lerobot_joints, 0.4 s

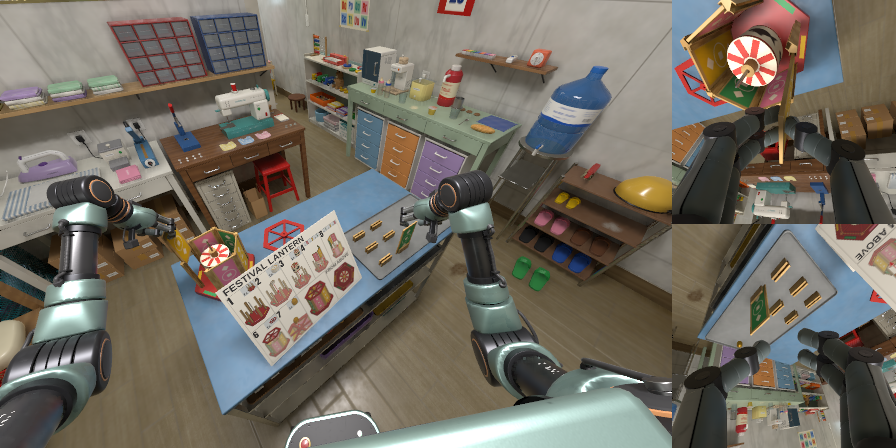R joints 20 20 117 20 -106 -66, 562 -305 319, 50 0 -87, 23 97 13, 26, tips 0 -22 146, 12 21 146, -12 21 147. L joints 39 28 76 31 -95 -92, 651 419 286, 37 -8 -93, -4 99 -10, 0, tips 0 7 144, 12 -8 146, -12 -8 146. Torso joints 842. Base. Camera 133 -11 804, 68 -10 -73, -15 -99 0
{"right_j1.pos": 20.4, "right_j2.pos": 19.5, "right_j3.pos": 116.8, "right_j4.pos": 20.2, "right_j5.pos": -105.6, "right_j6.pos": -65.8, "right_grip.pos": 21, "right_thumb_x.pos": 0.0, "right_thumb_y.pos": -22.2, "right_thumb_z.pos": 145.7, "right_index_x.pos": 11.5, "right_index_y.pos": 21.3, "right_index_z.pos": 146.4, "right_middle_x.pos": -11.5, "right_middle_y.pos": 21.1, "right_middle_z.pos": 146.6, "left_j1.pos": 38.9, "left_j2.pos": 28.0, "left_j3.pos": 76.0, "left_j4.pos": 31.4, "left_j5.pos": -95.4, "left_j6.pos": -91.6, "left_grip.pos": 0, "left_thumb_x.pos": 0.0, "left_thumb_y.pos": 6.9, "left_thumb_z.pos": 144.5, "left_index_x.pos": 11.5, "left_index_y.pos": -7.5, "left_index_z.pos": 145.6, "left_middle_x.pos": -11.5, "left_middle_y.pos": -7.7, "left_middle_z.pos": 145.9, "t1.pos": 841.7, "forward.pos": 0.0, "left.pos": 0.0, "turn_left.pos": 0.0}

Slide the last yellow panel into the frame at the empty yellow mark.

{"right_j1.pos": 20.4, "right_j2.pos": 19.5, "right_j3.pos": 116.8, "right_j4.pos": 20.2, "right_j5.pos": -105.6, "right_j6.pos": -65.8, "right_grip.pos": 21, "right_thumb_x.pos": 0.0, "right_thumb_y.pos": -22.3, "right_thumb_z.pos": 145.7, "right_index_x.pos": 11.5, "right_index_y.pos": 21.4, "right_index_z.pos": 146.3, "right_middle_x.pos": -11.5, "right_middle_y.pos": 21.2, "right_middle_z.pos": 146.6, "left_j1.pos": 37.0, "left_j2.pos": 27.5, "left_j3.pos": 74.4, "left_j4.pos": 31.2, "left_j5.pos": -92.0, "left_j6.pos": -92.1, "left_grip.pos": 0, "left_thumb_x.pos": 0.0, "left_thumb_y.pos": -20.2, "left_thumb_z.pos": 127.5, "left_index_x.pos": 11.5, "left_index_y.pos": 16.3, "left_index_z.pos": 131.8, "left_middle_x.pos": -11.5, "left_middle_y.pos": 15.6, "left_middle_z.pos": 133.1, "t1.pos": 841.7, "forward.pos": -0.1, "left.pos": 0.0, "turn_left.pos": 0.0}
